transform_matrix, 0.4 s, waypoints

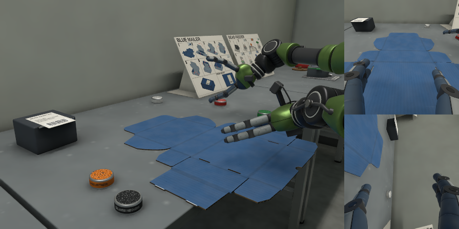R 714 -294 135, 77 63 -10, 8 6 100, 126, tips 0 -75 145, 12 74 147, -12 74 147. L 472 -72 70, 89 0 -45, -4 -100 -7, 126, tips 0 75 145, 12 -74 147, -12 -74 147. Base. Camera 182 561 317, 61 -73 -30, -77 -64 1
right matrix: -0.635 0.079 0.768 0.714 0.772 0.058 0.633 -0.294 0.005 0.995 -0.098 0.135; gripper: 0.126; thumb: 0.000 -0.075 0.145; index: 0.012 0.074 0.147; middle: -0.012 0.074 0.147
left matrix: 0.452 -0.041 0.891 0.472 -0.083 -0.997 -0.004 -0.072 0.888 -0.073 -0.454 0.070; gripper: 0.126; thumb: 0.000 0.075 0.145; index: 0.012 -0.074 0.147; middle: -0.012 -0.074 0.147
base: 0.000 0.000 0.000

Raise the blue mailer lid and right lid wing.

right matrix: -0.634 0.070 0.770 0.718 0.773 0.052 0.632 -0.294 0.004 0.996 -0.087 0.134; thumb: 0.000 -0.076 0.145
left matrix: 0.452 -0.044 0.891 0.469 -0.082 -0.997 -0.007 -0.074 0.888 -0.070 -0.454 0.070
